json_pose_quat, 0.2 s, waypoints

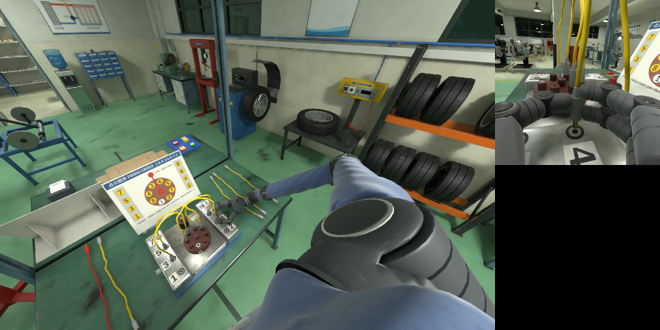R 631 -259 927, 14 99 -3, 99 -14 0, 7, tips 0 -17 158, 15 10 160, -15 14 159. Base. Head -40 39. Camera 121 -65 1734, 59 -49 -64, -64 -77 0
{"arm": {"position": [0.631, -0.259, 0.927], "rotation": [0.459, -0.541, -0.470, -0.525], "gripper": 0.007, "thumb": [0.000, -0.017, 0.158], "index": [0.015, 0.010, 0.160], "middle": [-0.015, 0.014, 0.159]}, "base": [0.000, 0.000, 0.000], "head": [-0.698, 0.689]}

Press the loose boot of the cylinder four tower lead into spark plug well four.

{"arm": {"position": [0.631, -0.259, 0.922], "rotation": [0.461, -0.541, -0.463, -0.529], "gripper": 0.000, "thumb": [0.000, 0.001, 0.147], "index": [0.015, -0.006, 0.151], "middle": [-0.015, 0.001, 0.151]}, "base": [0.000, 0.000, -0.001], "head": [-0.696, 0.690]}
